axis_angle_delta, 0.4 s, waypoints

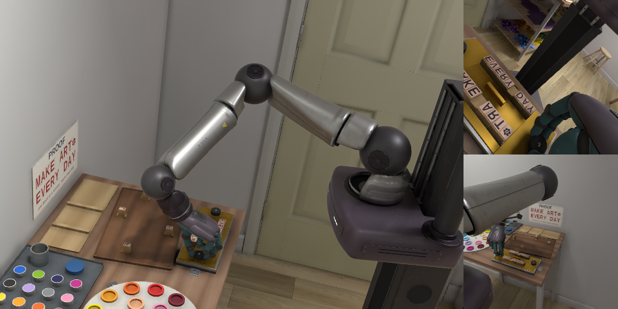R 451 44 34, -1 0 -100, -100 -9 1, 16, tips 14 31 124, 24 60 124, 6 64 125, -10 43 56, -22 42 51. Base. Camera 533 1216 1005, -9 -86 -51, -99 2 14

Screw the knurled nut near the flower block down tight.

position: 0.0 0.4 0.2; rotation: 0.60 -0.45 -0.66 0.5; gripper: 1.8; thumb: 0.2 -0.2 0.0; index: 0.0 0.2 0.0; middle: 0.0 0.2 0.0; ring: 0.0 0.0 0.0; little: 0.1 -0.1 0.0
base: 0.0 0.0 0.0
